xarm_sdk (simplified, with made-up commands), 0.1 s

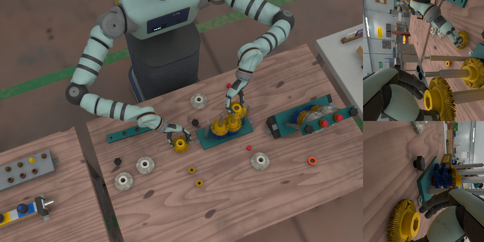R 589 -134 31, 59 1 -81, 6 100 6, 51, tips 13 8 105, 18 71 106, 3 72 105. L 605 102 222, 59 8 -81, -21 98 -6, 31, tips 14 -22 105, 19 -64 106, 3 -67 105. Base. Camera 1094 -308 1525, -37 13 -92, 37 93 -1
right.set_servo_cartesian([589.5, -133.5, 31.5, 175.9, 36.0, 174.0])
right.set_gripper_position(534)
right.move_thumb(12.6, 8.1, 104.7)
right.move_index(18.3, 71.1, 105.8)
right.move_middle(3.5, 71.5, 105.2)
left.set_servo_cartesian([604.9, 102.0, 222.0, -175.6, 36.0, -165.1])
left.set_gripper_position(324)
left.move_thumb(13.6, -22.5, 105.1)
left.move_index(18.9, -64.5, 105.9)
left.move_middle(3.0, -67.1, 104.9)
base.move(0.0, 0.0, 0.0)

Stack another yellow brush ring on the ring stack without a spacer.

right.set_servo_cartesian([589.8, -133.5, 25.2, 175.9, 36.0, 173.9])
right.set_gripper_position(539)
right.move_thumb(12.4, 7.9, 104.7)
right.move_index(18.2, 71.6, 105.8)
right.move_middle(3.4, 71.9, 105.2)
left.set_servo_cartesian([605.0, 102.0, 194.0, -175.7, 36.0, -164.7])
left.set_gripper_position(166)
left.move_thumb(15.0, -36.2, 102.2)
left.move_index(17.8, -53.0, 103.7)
left.move_middle(3.0, -67.0, 104.8)
